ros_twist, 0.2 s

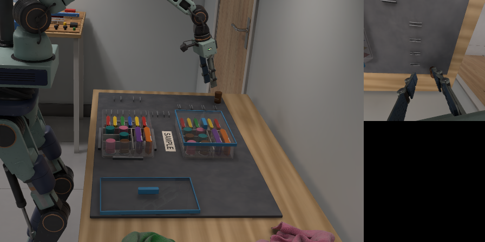R 703 182 129, 27 8 -96, -33 94 -2, 46. Base. Camera 298 -1783 822, 14 90 -41, 99 -12 8

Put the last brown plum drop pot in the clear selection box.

twist: {linear: {x: 0.152, y: 0.145, z: -0.062}, angular: {x: 0.03, y: 0.04, z: -0.21}}
gripper: {position: 0.046}
cmd_vel: {linear: {x: 0.000, y: 0.000}, angular: {z: 0.00}}
